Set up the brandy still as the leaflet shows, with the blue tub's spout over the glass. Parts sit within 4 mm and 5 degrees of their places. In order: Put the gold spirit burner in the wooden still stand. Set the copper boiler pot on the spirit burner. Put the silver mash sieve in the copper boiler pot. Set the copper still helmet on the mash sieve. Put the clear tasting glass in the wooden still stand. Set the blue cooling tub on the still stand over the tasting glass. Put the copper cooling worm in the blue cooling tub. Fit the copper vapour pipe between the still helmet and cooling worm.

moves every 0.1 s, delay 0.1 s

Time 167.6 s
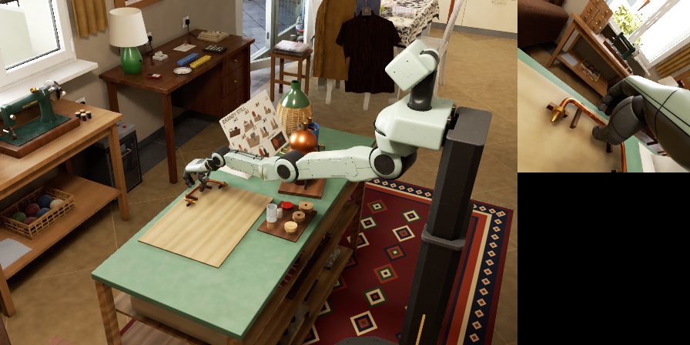C531 R435814736495597523416483551036t520529649i530583650m508583650r487548579e533743660

R499505501t500503500r500500499e493472506
R500503500t500499500m500499500r500500501e495483504
Re498493502
Rt500499500
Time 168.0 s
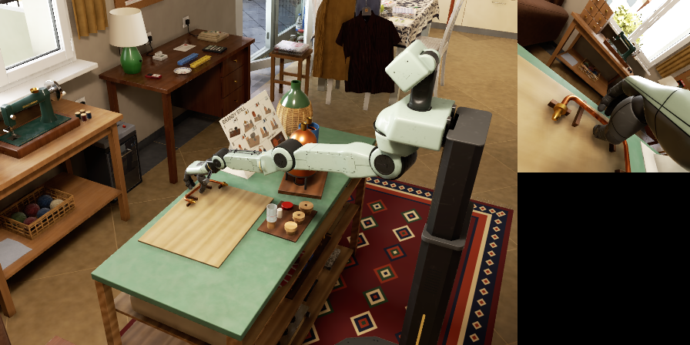C531 R435816737494597523416483551032t520531649i530581650m508582650r487548579e529733663

hold
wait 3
Re498489502
hold
Re496489503
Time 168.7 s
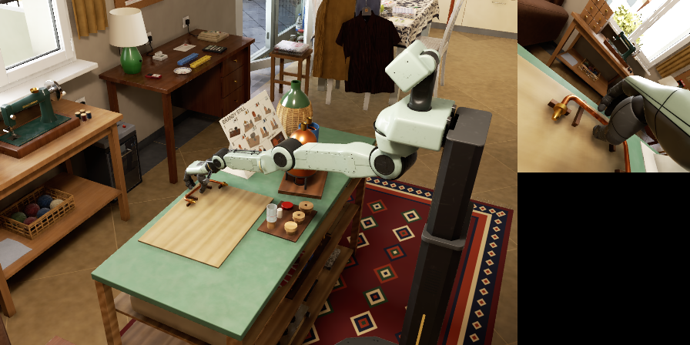C531 R435816737494597523416483551032t520530649i530581650m508582650r487548580e529731663

R499501501
hold
hold
hold
